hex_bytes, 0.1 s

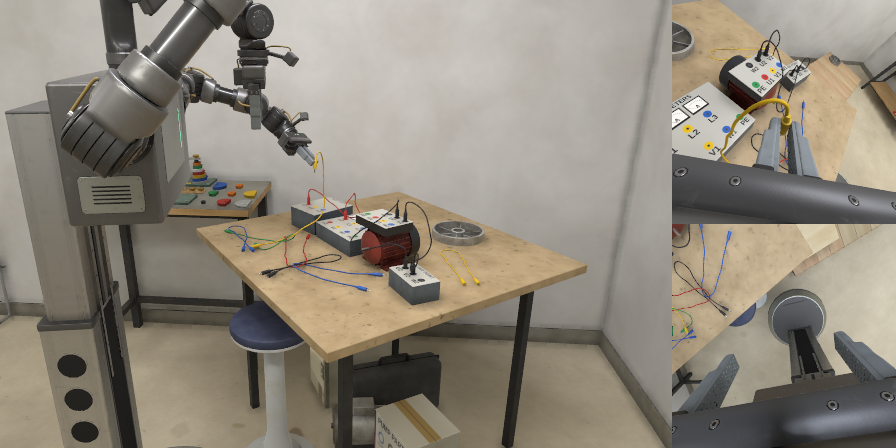R -180 185 1226, 0 100 0, 10 0 -99, 110. L -77 395 1719, 63 56 -55, -55 -19 -82, 10. Base. Camera 709, 0 34 94, 100 0 0

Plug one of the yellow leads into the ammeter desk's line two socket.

80080080080080080000079A72E8DD8DB80B7BFFFF800800800
